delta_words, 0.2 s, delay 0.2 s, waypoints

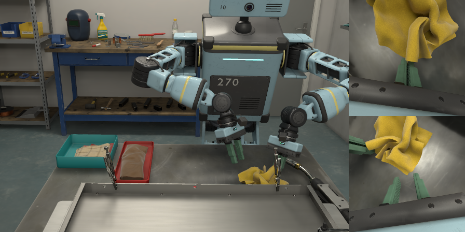R 231 596 1122, 28 91 -29, -72 0 -70, 30. L 373 644 1109, -26 93 -27, -72 1 70, 4. Base. Camera 659, 0 36 93, 100 -1 0

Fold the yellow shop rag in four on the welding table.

R down 1 tipaway 1 cw 3 tipleft 1 L right 6 up 2 near 1 tipaway 0 open 2 B500500500
